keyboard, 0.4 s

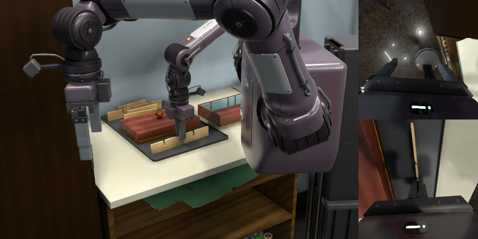R -19 645 1394, 0 100 0, 58 0 -82, 3. L -179 352 761, 0 100 0, -2 0 100, 110. Base. Camera 682, -1 39 92, 100 4 0

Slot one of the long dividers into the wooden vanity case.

R> d1 r1 x3
